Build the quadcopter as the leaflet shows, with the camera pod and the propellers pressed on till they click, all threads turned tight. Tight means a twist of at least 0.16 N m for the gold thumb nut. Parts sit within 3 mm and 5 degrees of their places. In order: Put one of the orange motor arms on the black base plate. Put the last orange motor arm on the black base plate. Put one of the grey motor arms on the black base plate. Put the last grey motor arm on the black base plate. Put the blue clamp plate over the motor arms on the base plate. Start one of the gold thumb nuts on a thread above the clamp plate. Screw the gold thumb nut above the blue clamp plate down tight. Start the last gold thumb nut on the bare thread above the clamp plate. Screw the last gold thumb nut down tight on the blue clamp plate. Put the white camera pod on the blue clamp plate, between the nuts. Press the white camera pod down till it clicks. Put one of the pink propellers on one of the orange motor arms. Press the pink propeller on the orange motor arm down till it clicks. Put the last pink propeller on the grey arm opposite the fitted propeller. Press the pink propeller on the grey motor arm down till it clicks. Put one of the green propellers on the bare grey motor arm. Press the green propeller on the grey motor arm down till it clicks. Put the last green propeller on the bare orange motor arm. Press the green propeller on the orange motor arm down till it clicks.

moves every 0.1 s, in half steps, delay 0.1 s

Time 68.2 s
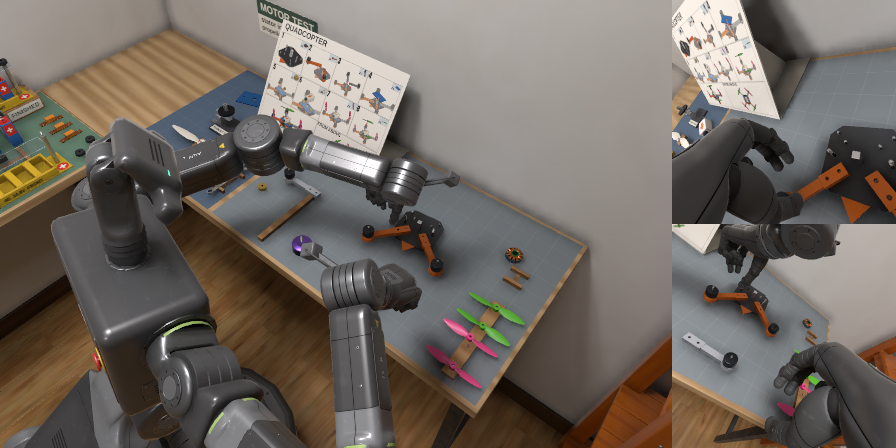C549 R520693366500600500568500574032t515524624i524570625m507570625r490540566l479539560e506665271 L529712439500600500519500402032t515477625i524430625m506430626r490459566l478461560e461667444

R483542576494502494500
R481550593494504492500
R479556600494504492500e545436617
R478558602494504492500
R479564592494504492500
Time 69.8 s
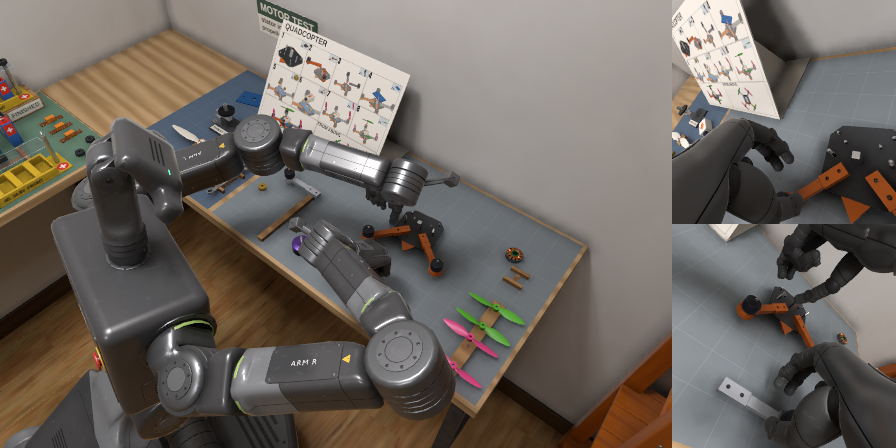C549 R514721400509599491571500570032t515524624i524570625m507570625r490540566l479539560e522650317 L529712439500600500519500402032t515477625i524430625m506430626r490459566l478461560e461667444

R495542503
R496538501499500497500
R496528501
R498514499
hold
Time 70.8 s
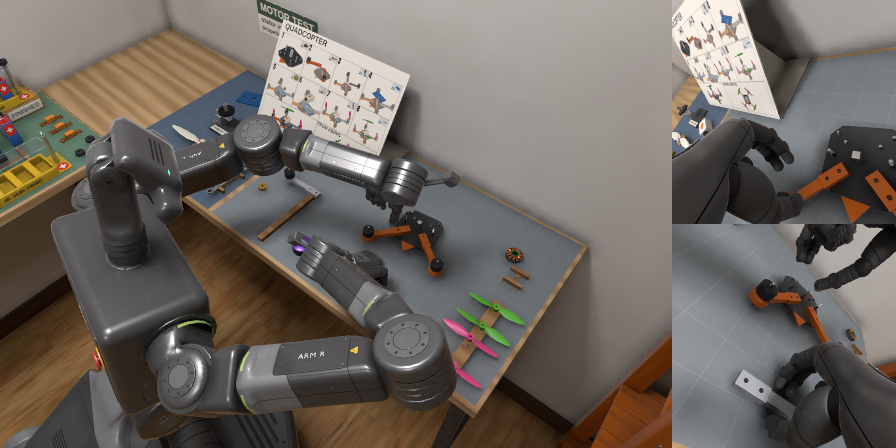C549 R514731401512599491572498570027t515526624i524568626m507567625r490540566l479539560e525655322 L529712439500600500519500402032t515477625i524430625m506430626r490459566l478461560e461667444

Rt503529488i497484494m499487494r500500497l500500497
Rt506542476i496477490m499479489
Rt506542474i496475489m499477488r500500497l501500497
Ri496475489r500500497
Rl501501498
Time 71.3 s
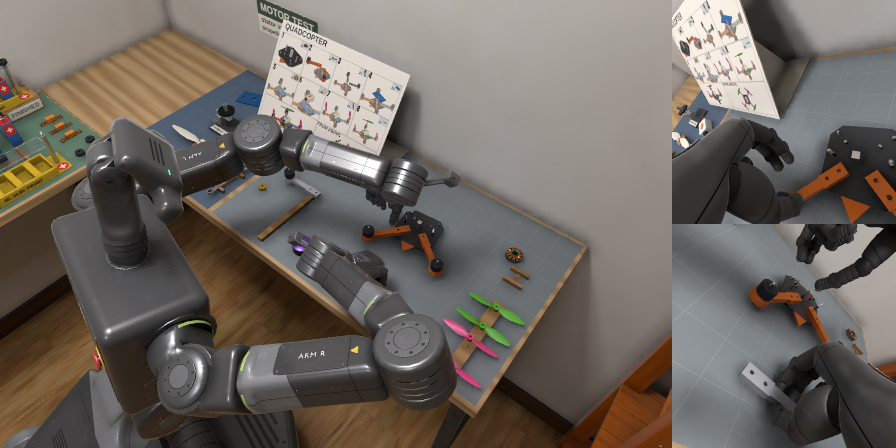C549 R514731401512599491572498570007t515537622i523561624m503559624r490540563l479539557e525655322 L529712439500600500519500402032t515477625i524430625m506430626r490459566l478461560e461667444

Rt506539476i495479490m500480489r500500497l500500498
Rt505535481i495483493m500483491l500500498
R496494501t504530485i495486494m499486493r500501497l500500498
R496488499t503525489i496488496m498488495l500501498
R498480499t503520492i497490497m499490496r500501498l500501498
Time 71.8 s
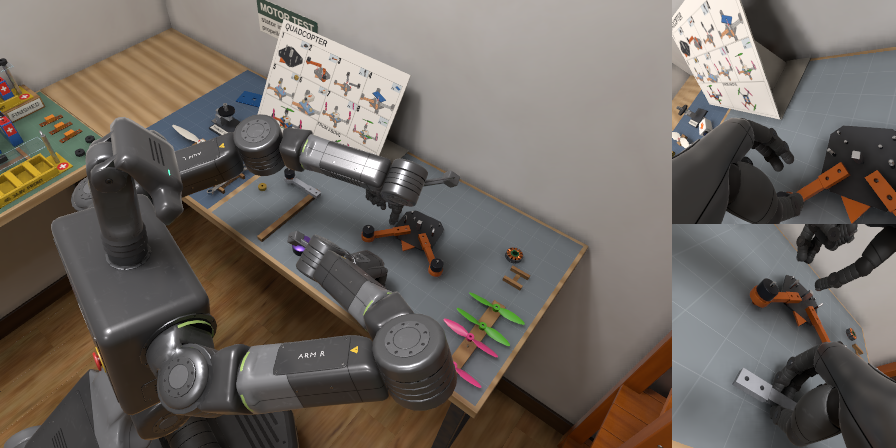C549 R514731400512599490572498570008t515537623i525559624m507560624r490540559l479540553e525655322 L529712439500600500519500402032t515477625i524430625m506430626r490459566l478461560e461667444

R498474499t502512496i498494498m500493497r499501498e494486492
R497466501503500503500t501511496m500493497l500501499e491480484
R497460501506500506500i499494498m499494497r500501499
R500460500508500509500t501514495i499493498m499493497r500502499
R500464500506500506500t502517494i499491497m499492496
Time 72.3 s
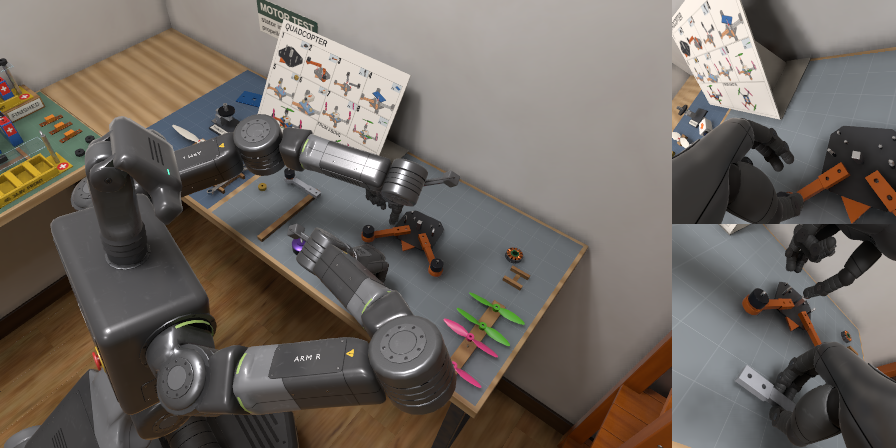C549 R514725400509599492572499570010t515536623i523560625m506560624r490542556l478542551e523651319 L529712439500600500519500402032t515477625i524430625m506430626r490459566l478461560e461667444

R498476499t502520492i498490496m500490495
R497488501501500503500
R497496501t502523491i498488496m500488495
R497498501500500500500t503527488i498486495m499486494
Rt503531485i498484493m499485492
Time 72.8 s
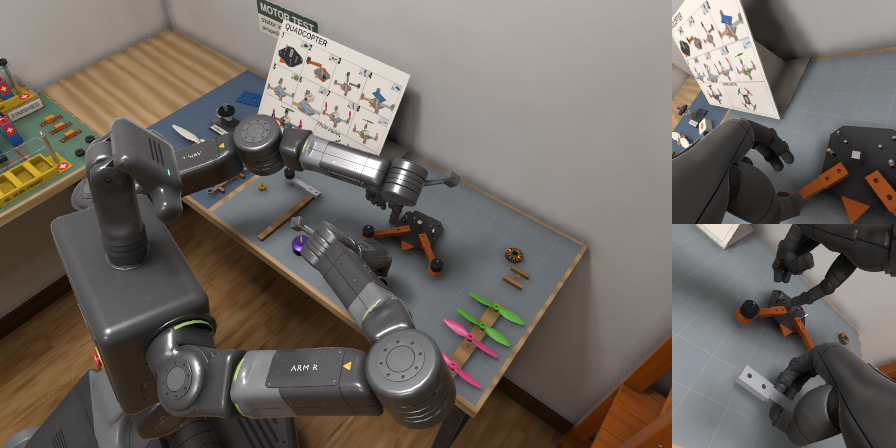C549 R514720401505600495572499570009t515536623i523560625m507559624r490543555l478542551e522651314 L529712439500600500519500402032t515477625i524430625m506430626r490459566l478461560e461667444

R496482499t503530486i498484494 L496482499
R498454499t503528487i498486494m499486493 L496458501
R498420499t503527488i497488495m498487494 L496440501e499466483
R497394501t503524490i497489496m498488495 L496438501e499460478
R496396501t502522491i498490497m498489495 L496452499
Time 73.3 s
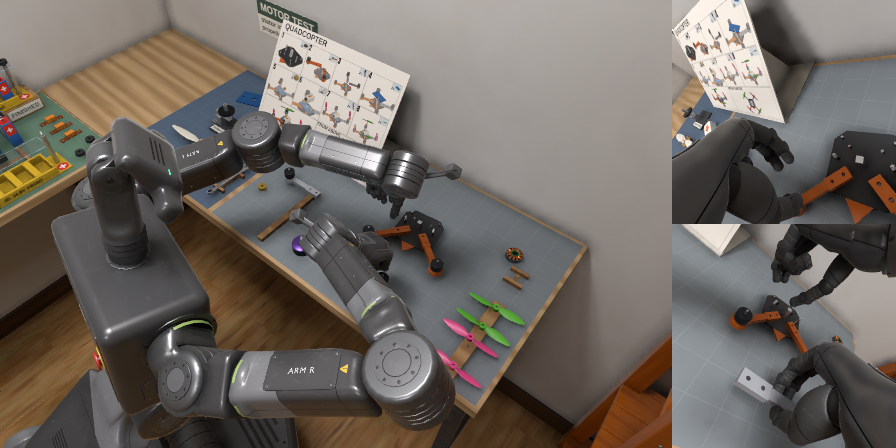C549 R514712400506600495572499570008t515536623i524559625m507559624r490543555l478542551e521648312 L529705439500600500519500402032t515477625i524430625m506430626r490459566l478461560e460663443

R496412501t502521492i499490497m499490495
R497446501t502520492i499490496e485480493 L497494501
R497474501t502518493i499491496m499491495
R497492501t502517494i499492497m499491496
Rt502518493
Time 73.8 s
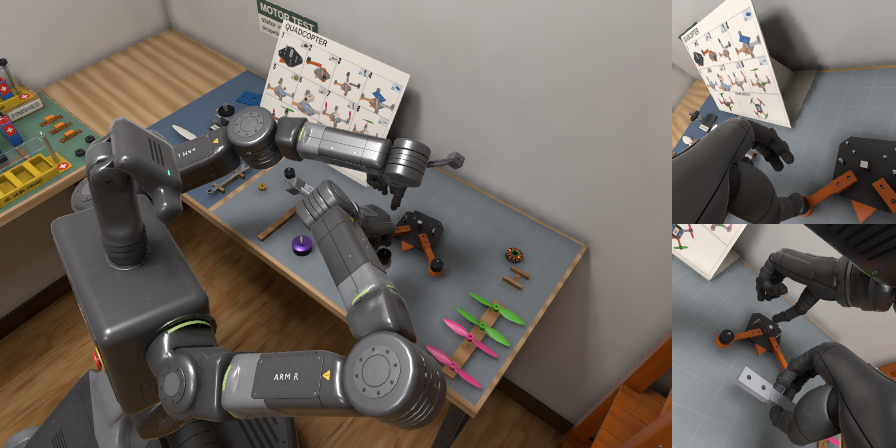C549 R514695400506600495572499570009t515536623i524559625m506559625r490543555l478542551e516641309 L529700439500600500519500402032t515477625i524430625m506430626r490459566l478461560e460660441

Rt502521492i498490497m500489495
Rt502522491 B500500501
Rt502523491i498488496m499488494 B500500510
Rt502522491i498489496 B499499527
Rt502522492m499488495 B499498545
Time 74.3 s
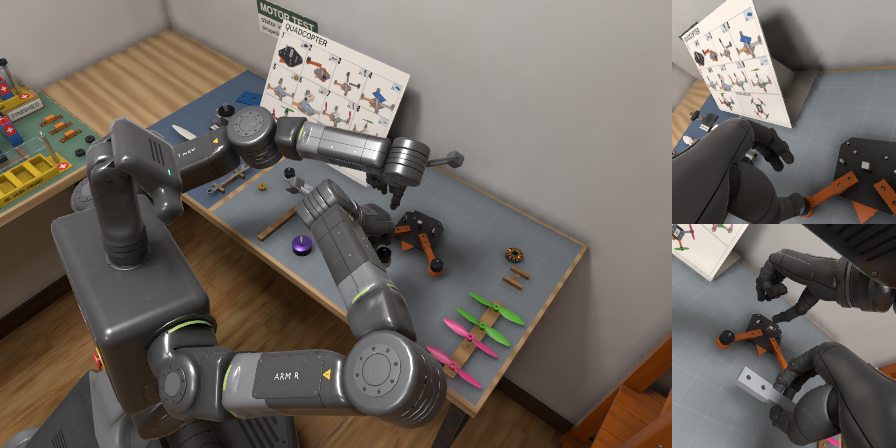C549 R514695401506600495571499571009t515536623i524559625m507559625r490543555l478542551e517641311 L529700441500600500520500402032t515477625i524430625m506430626r490459566l478461560e459660442

Rt502521492i498490496m499489495 B499497557
Rt502517494i498492497m499491496 B498498561
Rt502513496i499494498m499493497 B498498557
Rt501512496 B499498547
Ri499495498 B499499532
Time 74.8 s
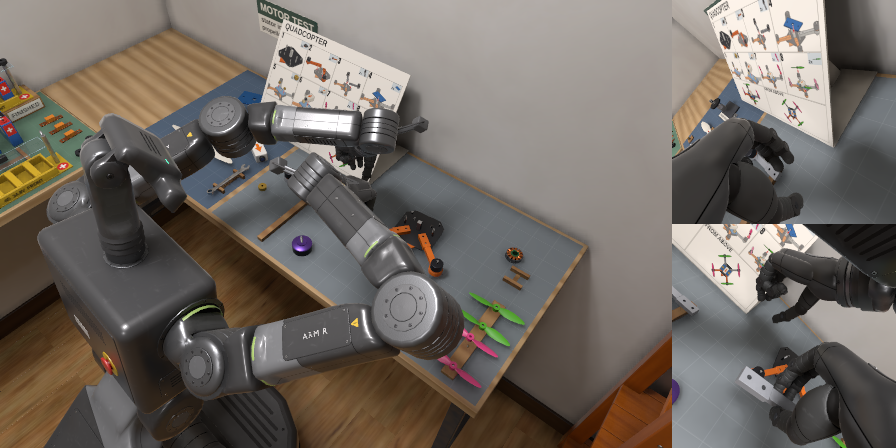C549 R504695421507600496555499583009t515535624i523559625m506559625r490543555l478542551e525641333 L511700463500600500539500408032t515477625i524430625m506430626r490459566l478461560e443660450

B500500514
Ri499494498
Rt501514495i499493498
Rt501515495m500492496
hold
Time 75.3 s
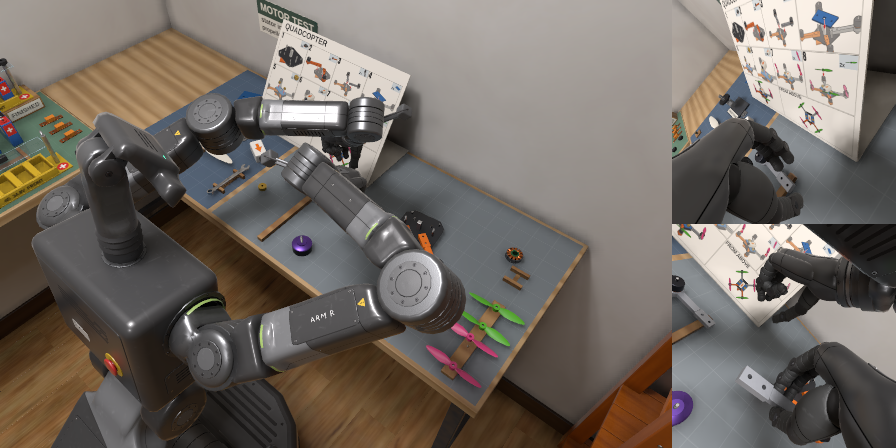C549 R501695426507600497550499586009t515535624i523560625m506559625r490543555l478542551e527641339 L505700468500600500544500410032t515477625i524430625m506430626r490459566l478461560e438660451

hold
L486496504500516500500
R502498501500498500500 L477494507500534500500
R527504509500490500500 L464490513500554500500
R559510520502480501500 L459488516500566500500
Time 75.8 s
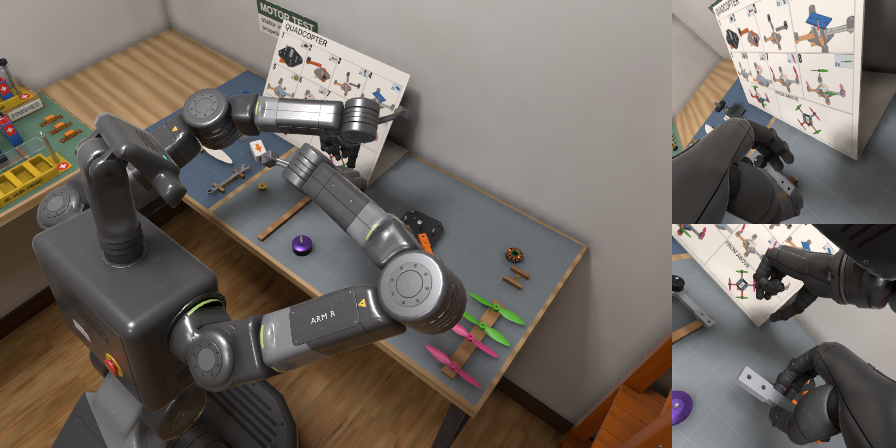C549 R501695426507600497550499587009t515535624i523560625m506559625r490543555l478542551e527641339 L504699469500600500534500406032t515477625i524430625m506430626r490459566l478461560e434659456

R594518528501468503500 L455488514500572500500
R616522533503460503500e528564467 L455490514500574500500e402464566
R627524536503456503500t502518493i499492497m499491496e523560480 L453490514500576500500e395468560
R626522538503456503500t502520493i499491497m499490496e519552500 L453488516498574499500e400494559
R628522541503456503500t502521492i499490497m500489495e517550525 L453490516498574499500e406524561
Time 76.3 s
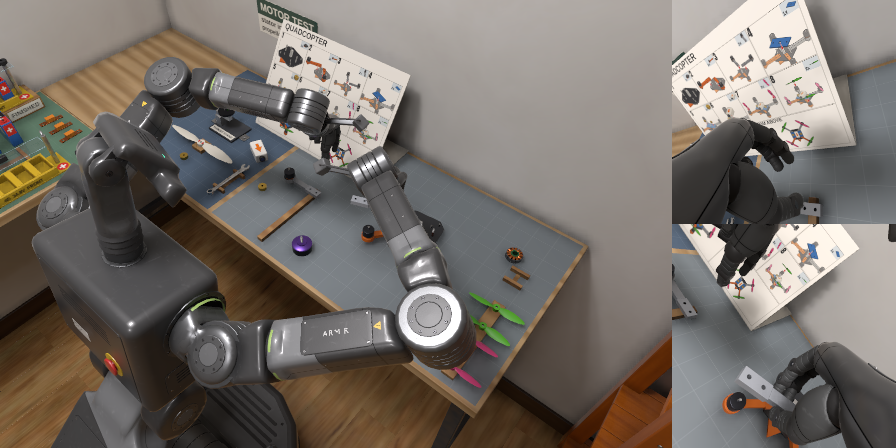C549 R525700434504600500525499597009t515535624i523559625m506559625r490543555l478542551e533654333 L493697473500600501474501404032t515477625i524430625m506430626r490459566l478461560e411652474

R628522541504456501500m500489495 L454488518500572500500
R619526536504458501500 L457490515500570500500
R611528533504460501500t502518493i498491497m499490495 L459488514500566500500
R596544528502464501500t501517494i498492497m499491496 L460490512500564500500
R583570524502470501500t501516494i498493497 L458490513500564500500
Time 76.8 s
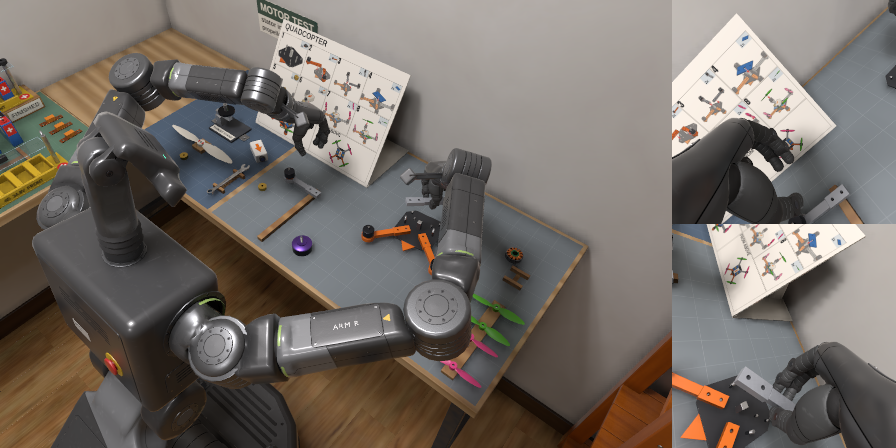C549 R558708444500600503485497599009t515536624i524559625m506559625r490543555l478542551e537669350 L482695477500600500419500441032t515477625i524430625m506430626r490459566l478461560e385660487

R556582517500480500500 L462492513500558500500
R529576508t501515495m500492496e495536540 L471492511498546499500
R508546501t502517494m500491496 L482494504500528500500
R501518496t501512496i499494498m500493497 L489494501500512500500
R497502497t501513496
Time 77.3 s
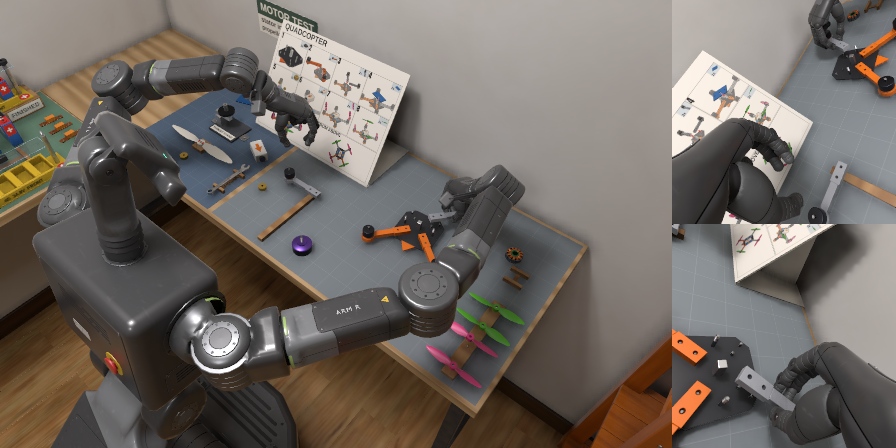C549 R568724447498600503474497596009t515535624i523559625m506559625r490543555l478542551e536677358 L475693480500600500403500475032t515477625i524430625m506430626r490459566l478461560e377665490

hold
hold
hold
R498496499
L499500497
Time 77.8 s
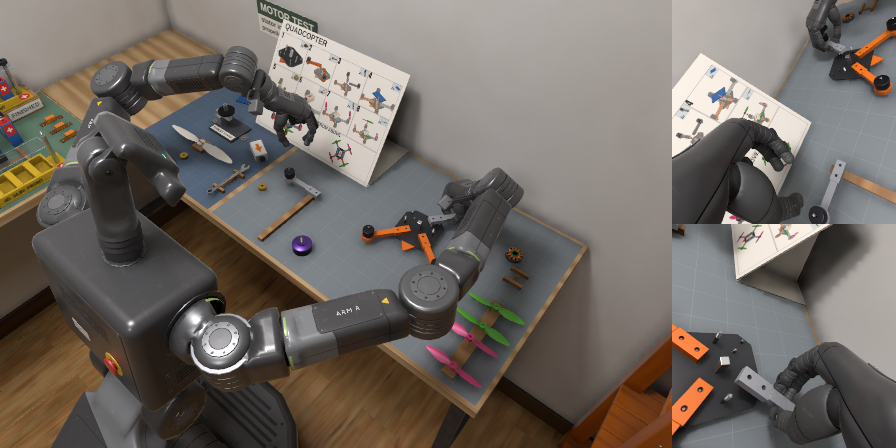C549 R568725447499600503474497597010t515535624i523559625m506559625r490543555l478542551e536677358 L475693480500600500403500476032t515477625i524430625m506430626r490459566l478461560e377665490

Rt501512496i500495499
hold
hold
R498498499502502494500m499494497
R497500501504506489500t501511496i499496498
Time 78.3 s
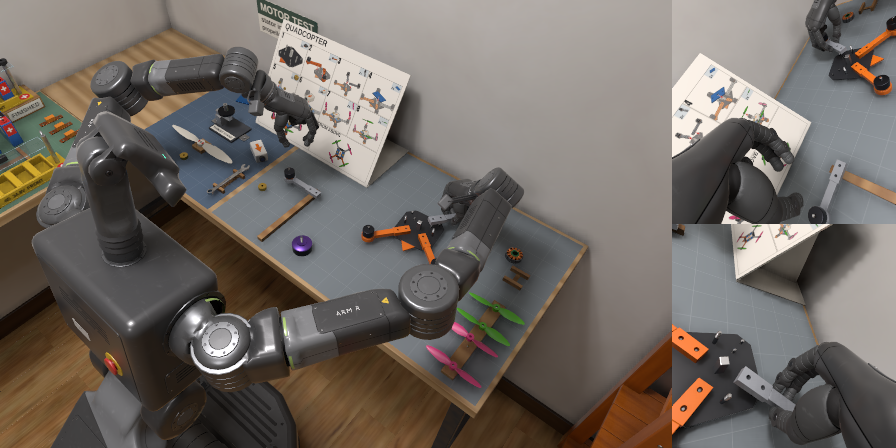C549 R568725447499600503474497597010t515535624i524559625m506559625r490543555l478542551e536677358 L475694479500600500403500476032t515477625i524430625m506430626r490459566l478461560e377665490

R498508499502506488500t501510497
R496516499501504492500i499496499
R496512499501502496500t501514496i499494499m500493497
R498504499t501516495i499493498m500492497
hold
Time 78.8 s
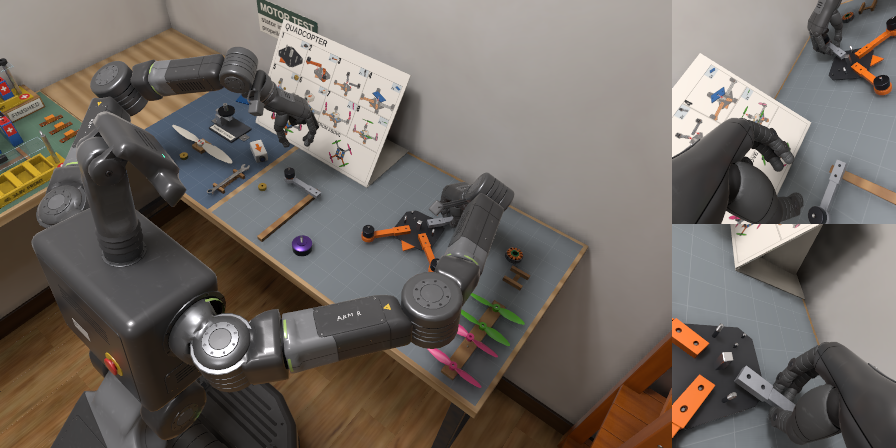C549 R568728447506600504477497597010t515535624i524560626m506559625r490543555l478542551e537677354 L475694479500600500403500476032t515477625i524430625m506430626r490459566l478461560e377665490

Rt501514496
Rt500512496i499495498m500493497
Rt500510497i499496499m500494497
R498498499499502502500t500509497i499497499
R498500499t500508497m499495498
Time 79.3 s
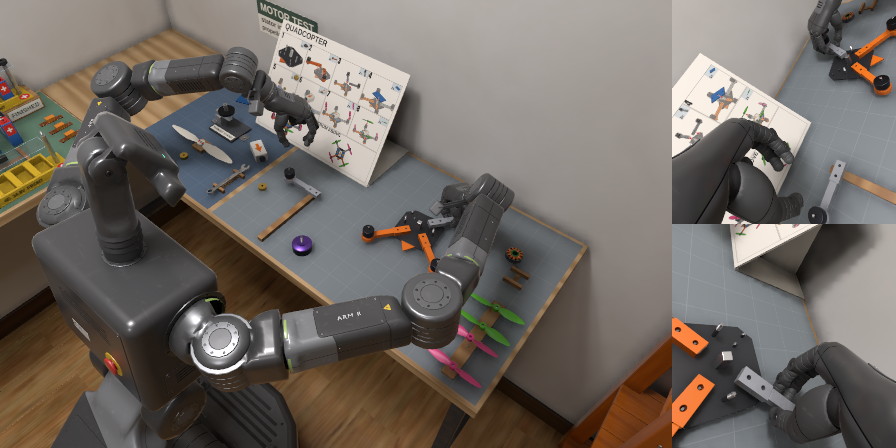C549 R568728447506600504478497597010t515535624i524560625m507559625r490543555l478542551e537678354 L475694479500600500403500476032t515477625i524430625m506430626r490459566l478461560e377665490

R498502499501500503500
R498504499
R499506497500500500500t501511497i499495499m500494497
R499504497t501514496m500493497
R496504499i499494498
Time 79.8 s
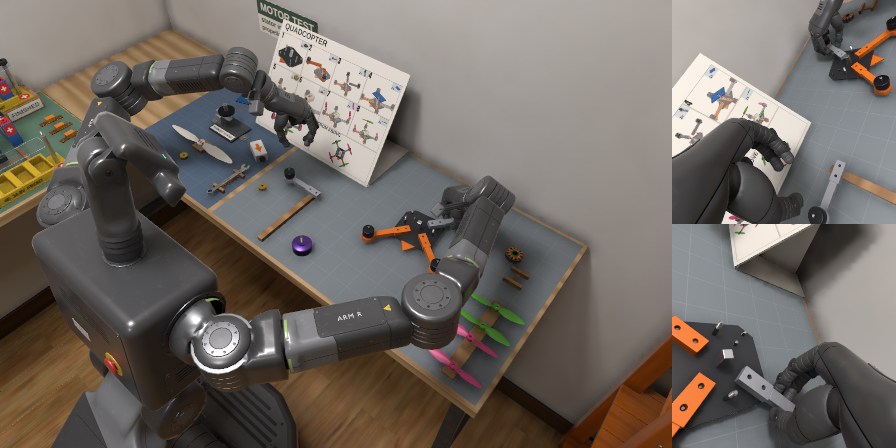C549 R568729447505600505478497597010t515535624i524560625m506559625r490543555l478542551e537679355 L475694479500600500403500476032t515477625i524430625m506430626r490459566l478461560e377665490

R496502499t501513496
Rt501511496i499495498
Rt500510497
Ri500496499m500494498
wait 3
Rt500508498i499497499m500496498
Rt500503499i500499499m500499499
Rt500499500i500501500m500501500
Rt500499500i500501500m500501500
R498498499t500498500i500502500m500502500
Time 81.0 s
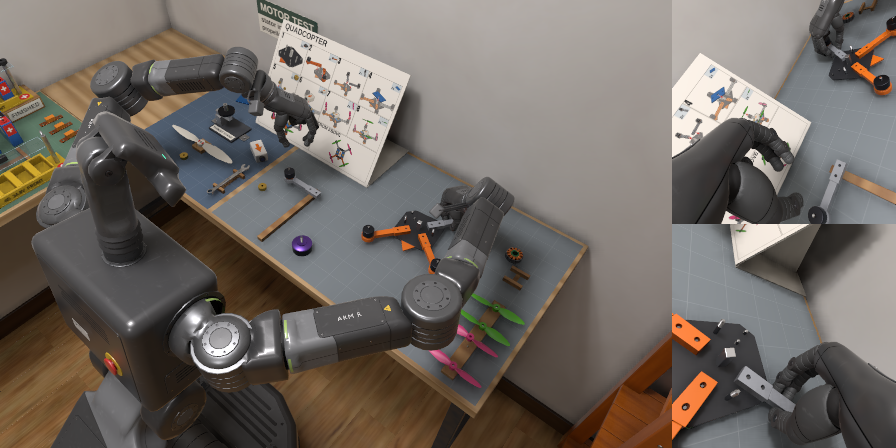C549 R568730447505600504478497597013t515533624i524561625m507561625r490543555l478542551e537679354 L475694479500600500403500476032t515477625i524430625m506430626r490459566l478461560e377666490

Rt500498500i500503500m500502500
Rt500494500i500505500m500505500r500499501l500499501
Rt500491500i500508500m500508500r500499502
Rm500507500r500498506l501498505
Rr500499504l501499504
Rr500499507
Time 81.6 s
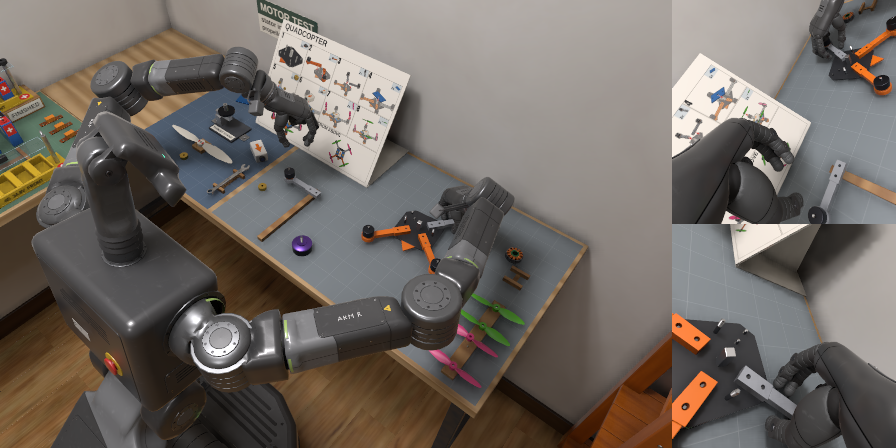C549 R568730447505600504478497597031t515524624i524570625m507569625r490541560l478540554e537679355 L475694479500600500403500476032t515477625i524430625m506430626r490459566l478461560e377665490

Rl500500502
R498494499r500499503
R498476499r500500502l500500502
R498454499499500502500
R498432499497500503500r500500501l500500502
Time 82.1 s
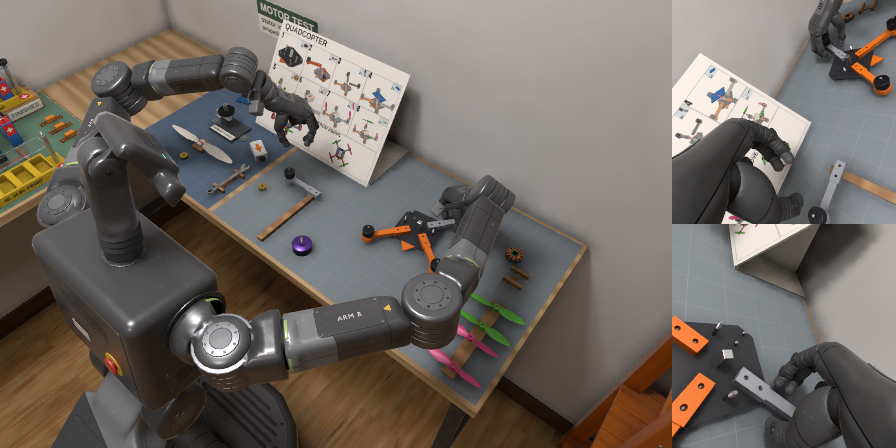C549 R568726447504600504478497597032t515523624i524570625m507570625r490540566l478540558e537677355 L475694479500600500403500476032t515477625i524430625m506430626r490459566l478461560e377665490

R497424501494500504500
R497430501494500506500e488468530
R498448499494500504500e489472526
R498470499497500503500l501499501
hold
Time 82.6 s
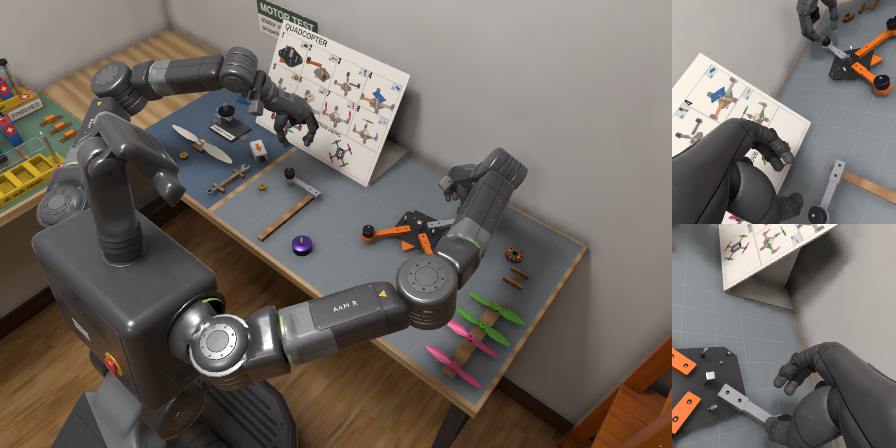C549 R568712448500600500478500598032t515523624i524570625m507570625r490540566l478539559e535671360 L475694480500600500403500476032t515477625i524430625m506430626r490459566l478461560e377665490

hold
hold
hold
R496470499
R496444499
R496432499
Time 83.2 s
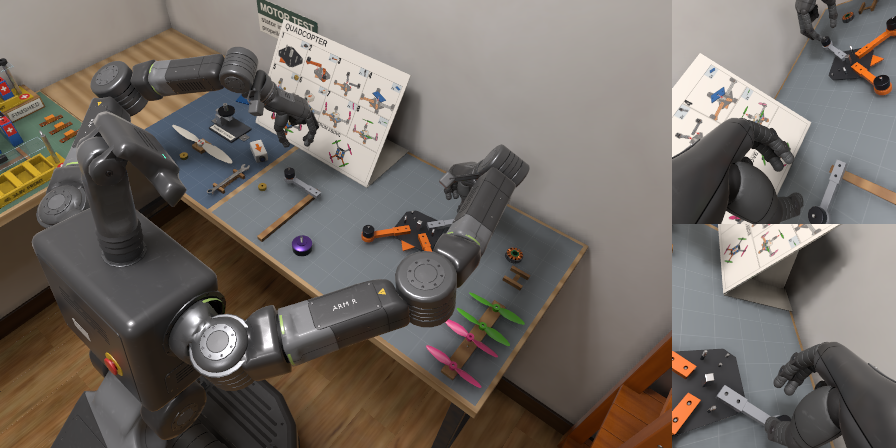C549 R568711447500600500478500598032t515523624i524570625m507570625r490540566l479539560e535670360 L475694479500600500403500476032t515477625i524430625m506430626r490459566l478461560e377666490

R496440499
R498464499
R498484499
hold
hold
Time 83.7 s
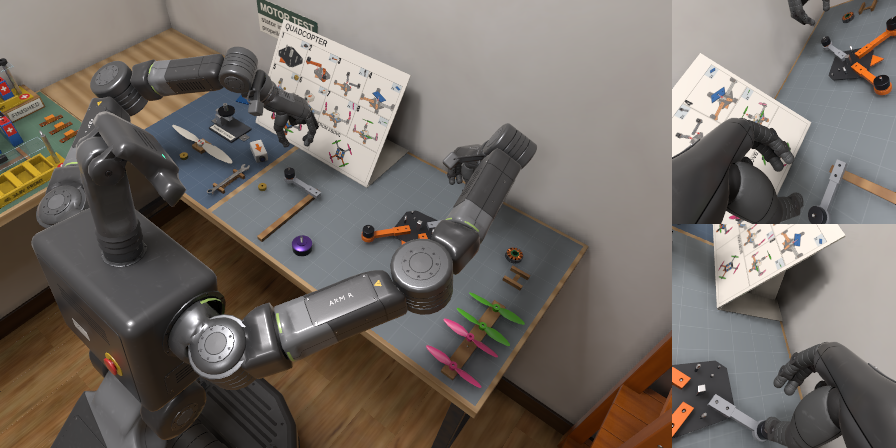C549 R568700448500600500478500598032t515523624i524570625m507570625r490540566l479539560e533666362 L475694479500600500403500476032t515477625i524430625m506430626r490459566l478461560e377666490

hold
hold
B500500499
B500500490
B501500473
B501500455
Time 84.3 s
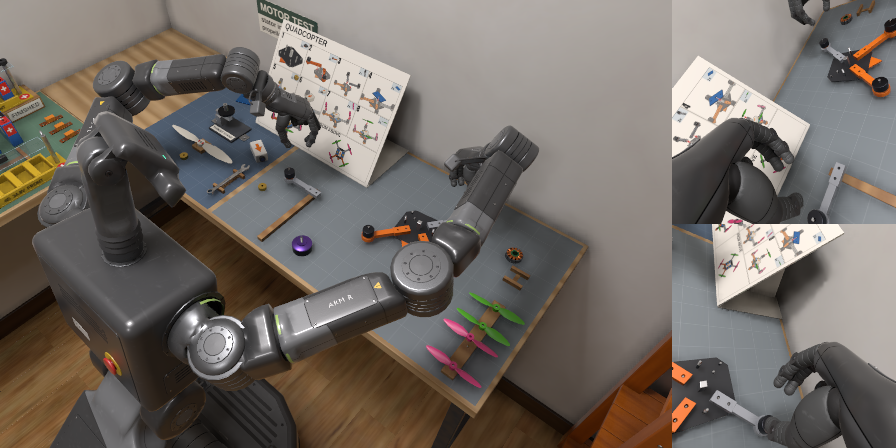C549 R570700444500600500480500598032t515523624i524570625m507570625r490540566l479539560e533665361 L478694478500600500402500478032t515477625i524430625m506430626r490459566l478461560e378665490

B502500444
B502500441
B501500444
B501499453
B501499470
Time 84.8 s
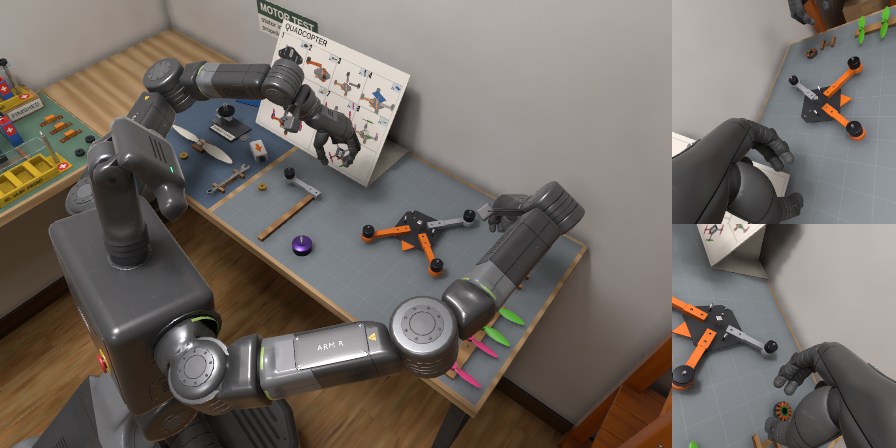C549 R584700409500600500501500600032t515523624i524570625m507570625r490540566l479539560e531665336 L501694461500600500400500499032t515477625i524430625m506430626r490459566l478461560e404666493

hold
hold
hold
hold
hold
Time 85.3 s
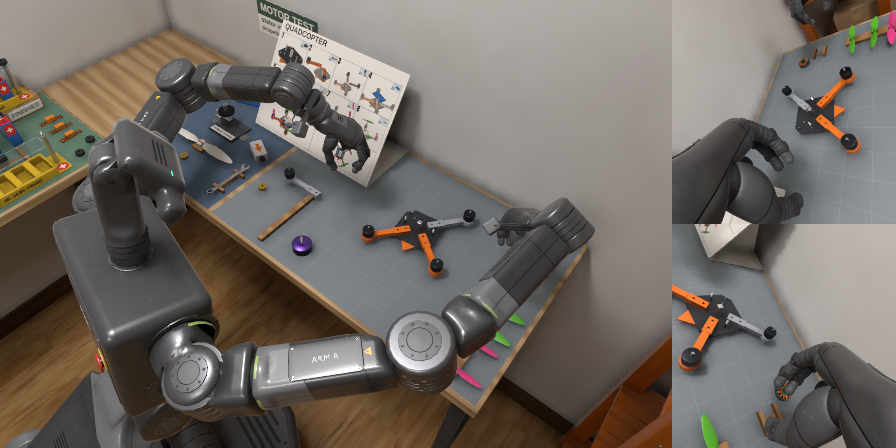C549 R585700403500600500504500600032t515523624i524570625m507570625r490540566l479539560e529666330 L504694458500600500400500502032t515477625i524430625m506430626r490459566l478461560e411665493

L496500501500498500500
L481510513500484500500
L461524527500466500500
L442538542500448500500
L430546552500436500500
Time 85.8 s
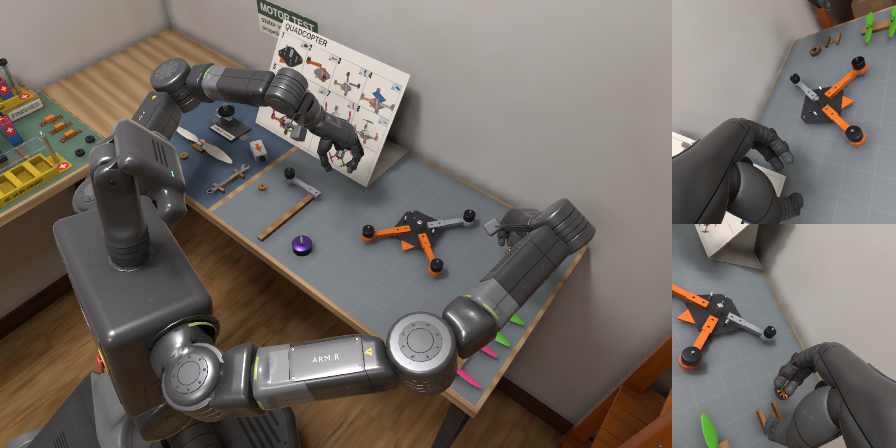C549 R586700403500600500504500600032t515523624i524570625m507570625r490540566l479539560e529666330 L498698463500600500402500482032t515477625i524430625m506430626r490459566l478461560e405667495

L424552557500430500500
L421554558500426500500
L425558555500430500500e458512507
L435560548500438500500
L456556531499458502500
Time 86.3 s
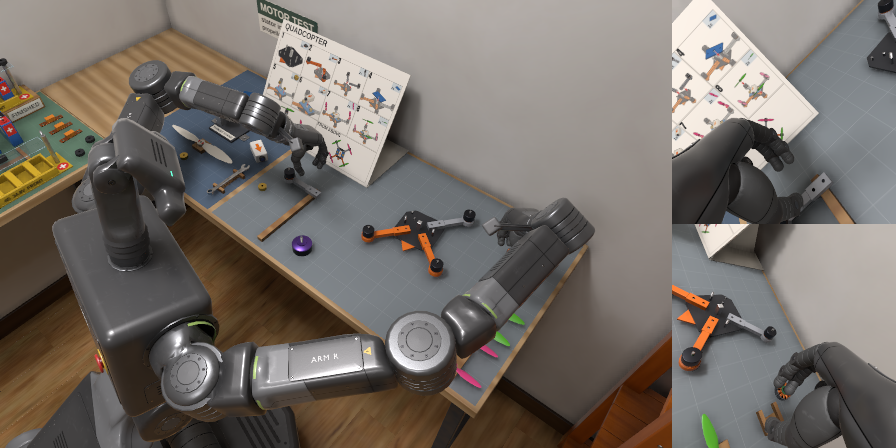C549 R585700403500600500504500600032t515523624i524570625m507570625r490540566l479539560e529666330 L481711475501600500426500433032t515477625i524430625m506430626r490459566l478461560e394670498

L476548515499478502500
R498498499 L490528505
L496510501502498501500
hold
hold
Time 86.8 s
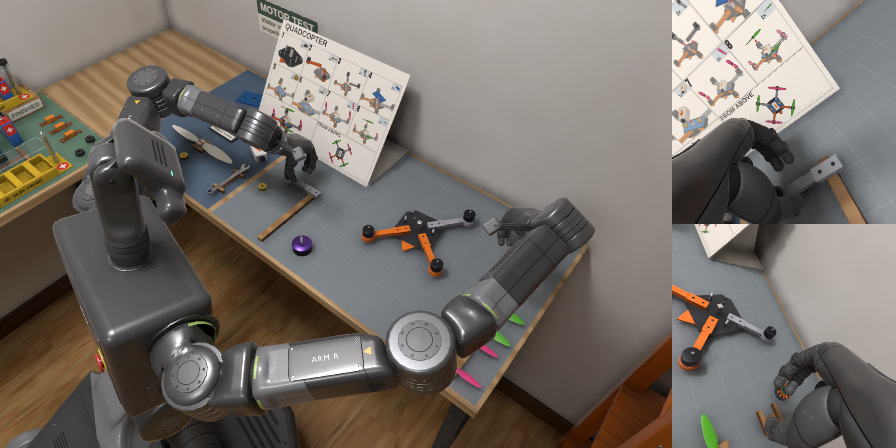C549 R585700403500600500504500600032t515523624i524570625m507570625r490540566l479539560e529666330 L477719479500600500436500423032t515477625i524430625m506430626r490459566l478461560e391674499

hold
hold
L501498498
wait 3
L500510500
L500522500
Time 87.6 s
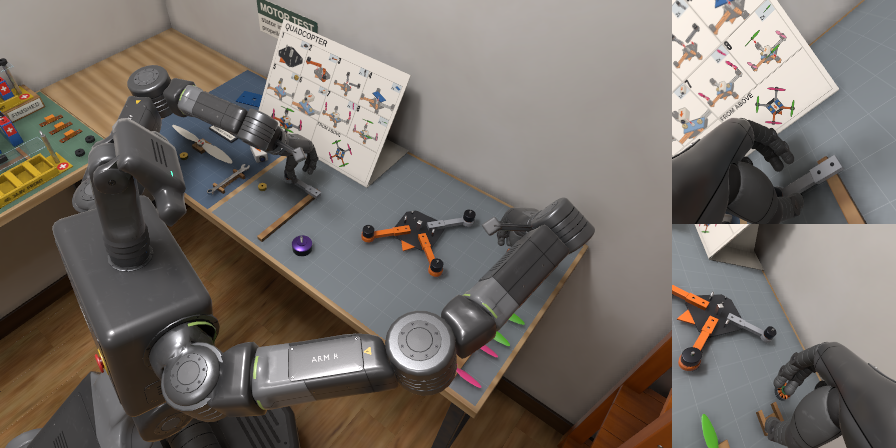C549 R585700403500600500504500600032t515523624i524570625m507570625r490540566l479539560e529666330 L477719479500600500436500423032t515477625i524430625m506430626r490459566l478461560e392673499

L500536500502500501500
L499540502
L500536500
L498526499
L498514499
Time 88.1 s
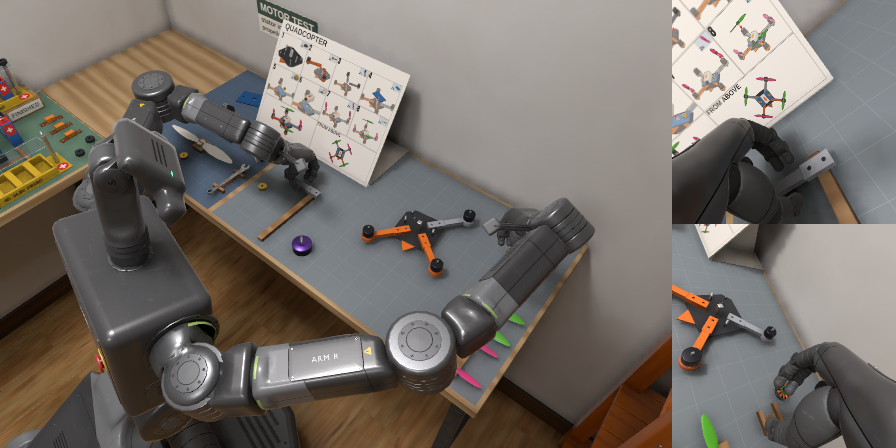C549 R585700403500600500504500600032t515523624i524570625m507570625r490540566l479539560e529666330 L477728479499600501436500423032t515477625i524430625m506430626r490459566l478461560e392677499

hold
hold
Lt500496500i500501501m500503500
Lt500491500i500507501m500509500
Lt500489500i500511500m500511500
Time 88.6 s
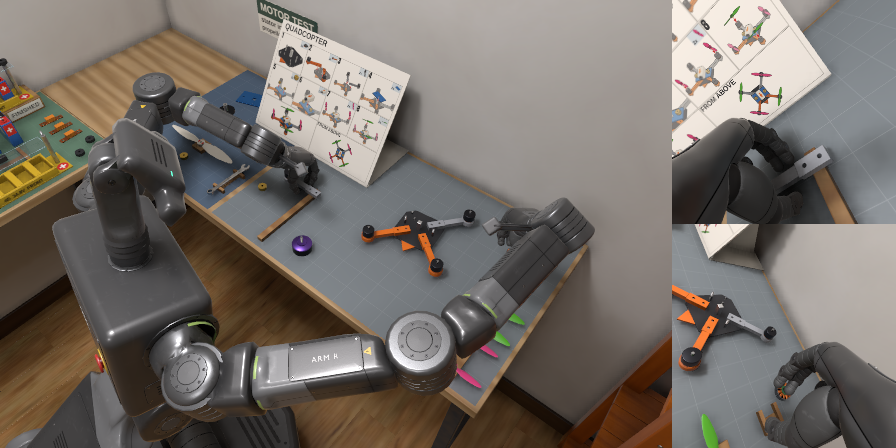C549 R585700403500600500504500600032t515523624i524570625m507570625r490540566l479539560e529666330 L477730479500600501436501423028t515474625i524430626m506431626r490459566l478461560e392678499

Lt501493499i499504499m500503499
Lt502477492i498511496m500511495r500500498l500499498
Lt500498499i500502500m500501499r500501500l501500500
Lt501487495i499508498m499509497r500500499l501500499
Lt503472487i497516494m499516493r500500497l500500498
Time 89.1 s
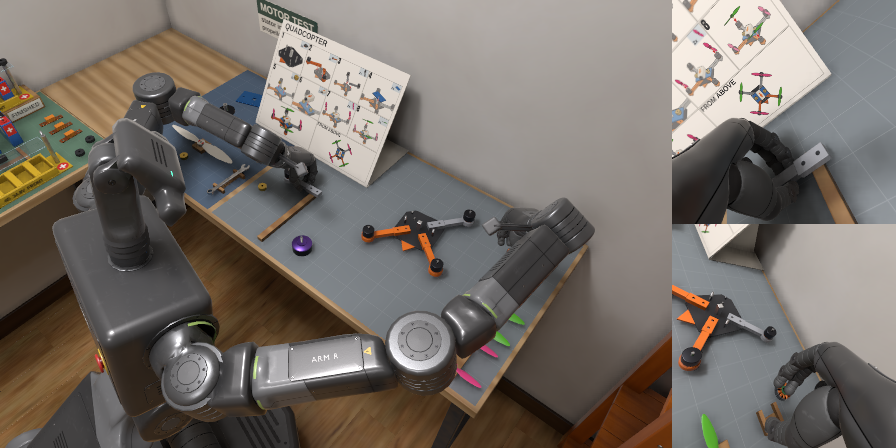C549 R585700403500600500504500600032t515523624i524570625m507570625r490540566l479539560e529666330 L477730479500600501436501423010t515464624i524439625m506440625r490460566l479461559e392678499

Lt505462478i496520491m499520489l500500497
Lt505464481i497519492m499518491r500500497
Lt504467483i499518493r500500497l501499498
Lt504468484m500516492l501499498
L499496497t503471486i498515494m498515493r499500497l501499498
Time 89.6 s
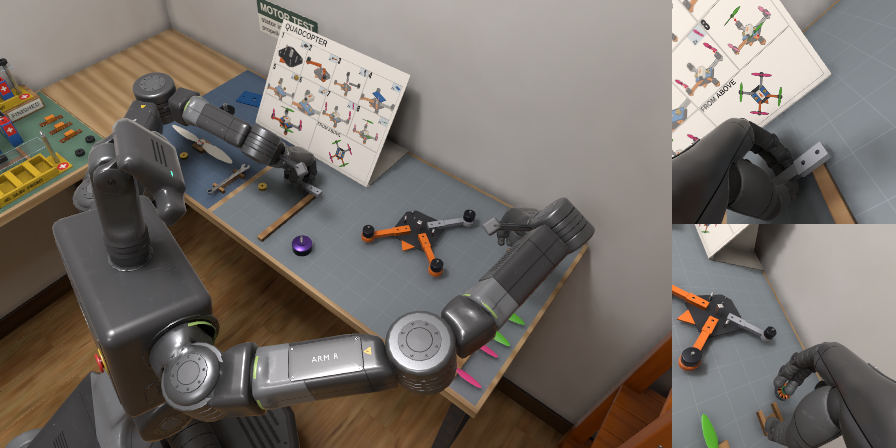C549 R585700403500600500504500600032t515523624i524570625m507570625r490540566l479539560e529666330 L477730479500600501436501423008t516463623i525441625m506441625r491460561l479460555e392678499

L499492497t502476489i497512495m499512494l500500498
L498486499t502479492i498510496m501511495r500499497l500500498
L498480499t501482493i498509497m500509496l500500498
L498476499t501483494m500509496r500499498l500499498e501482498
L498466499t501484494i499508497m500508496r499499499
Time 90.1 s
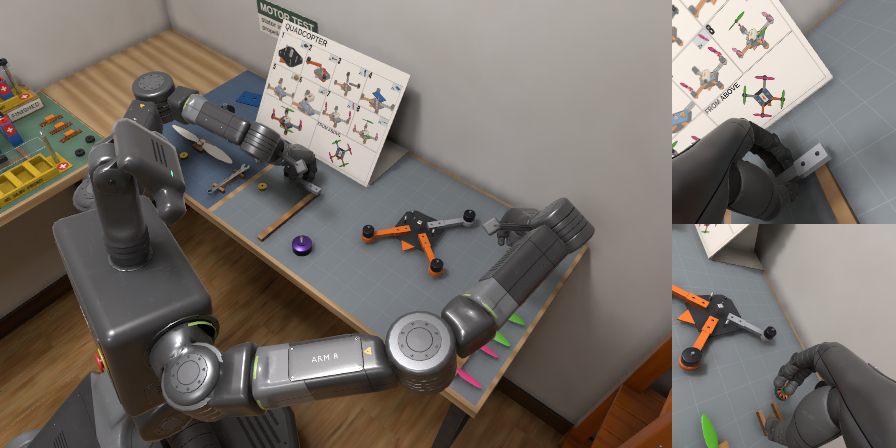C549 R585700403500600500504500600032t515523624i524570625m507570625r490540566l479539560e529666330 L477727479500600501436501423008t515464624i523440625m506441625r490459557l479460552e392678499

L498460499t501483494r499499499l500499499
L498460499t501482493i499509497m499509496r500498499
L498464499t502480492i498509497m499510495
L498478499t502478491i498510497m499511495
L501490498498502499500t502477491i498511496m500512495
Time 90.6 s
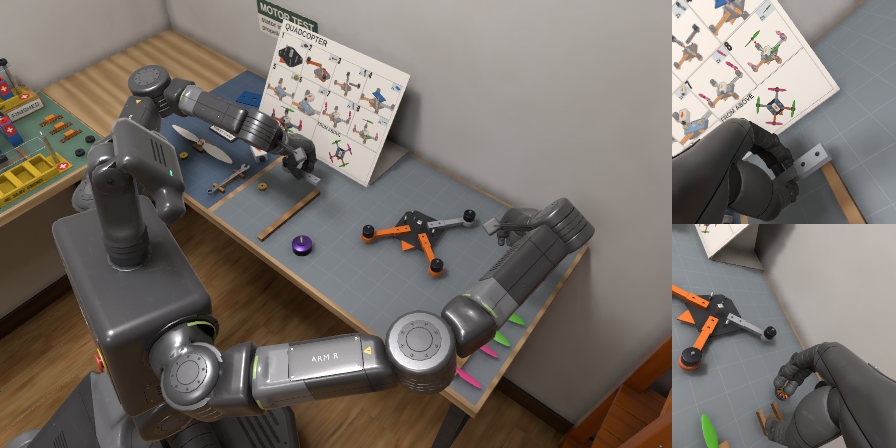C549 R585700403500600500504500600032t515523624i524570625m507570625r490540566l479539560e529665330 L477719479500600501436501423009t515464623i523440625m506441625r490457556l478459551e392673499

Li498512496
L498498499500500500500
Lt502479491i499511496
Lt502481493i499509497m498511495
L503484499t501483494i499508497m498509495
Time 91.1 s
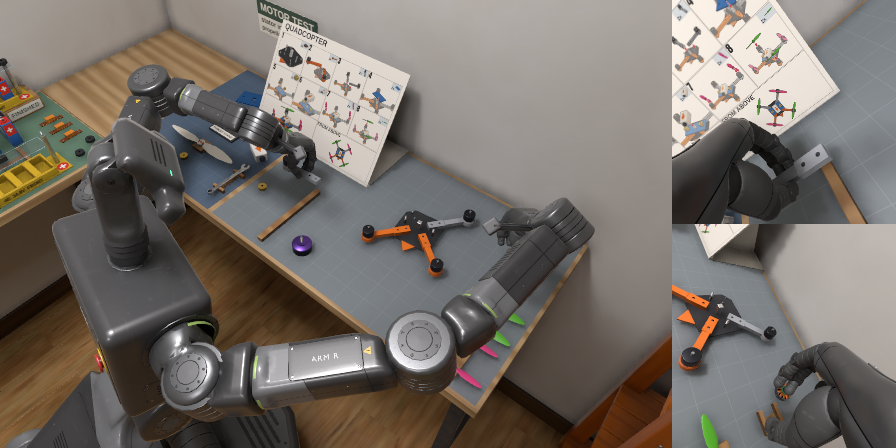C549 R585700403500600500504500600032t515523624i524570625m507570625r490540566l479539560e529665330 L477718479500600501436500423008t515464624i524441625m507440625r490457556l478459551e392673499

L509458497500504500500t501484495m499509496
L533440490500510500500t501485495i499507498
L568440481502520501500m500508497
L599452474504528501500t501485495i499506498e580474483
L615468471504534501500t501486496m499507497e591480476
